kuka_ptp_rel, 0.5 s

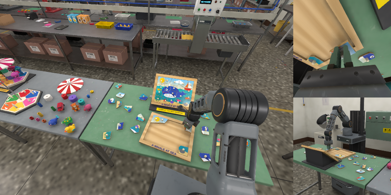R joints -13 42 107 0 31 -54, 489 98 64, 0 0 -100, 92 -39 0, 11. Torso joints 548. Base. Camera 13 197 776, 63 26 -74, 38 -92 0

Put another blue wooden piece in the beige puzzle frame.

PTP_REL {A1 0.09, A2 1.37, A3 -0.84, A4 0.22, A5 -0.16, A6 -0.44}
GRIP(0.0)
